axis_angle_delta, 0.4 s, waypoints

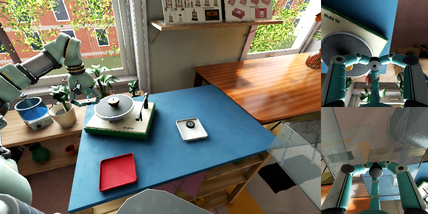R 397 -332 302, 0 0 -100, 0 100 0, 15, tips 0 -13 144, 14 10 144, -13 10 145. L 437 530 157, 1 0 -100, -95 31 0, 24, tips 0 20 132, 17 -10 132, -18 -9 132. Base. Head 24 38. Camera 103 36 533, 72 32 -62, 41 -91 0

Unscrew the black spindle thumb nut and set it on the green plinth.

right position: 0.1 0.0 0.2; gripper: 4.1; thumb: 0.3 2.8 -1.9; index: -4.6 -2.4 -6.3; middle: 4.6 -2.2 -5.2
left position: -2.6 1.3 -9.5; rotation: -0.02 0.06 -1.00 8.8; gripper: 0.9; thumb: 0.0 -0.6 -0.4; index: -1.1 0.5 -0.7; middle: 1.0 0.6 -0.7
base: 0.0 0.0 0.0
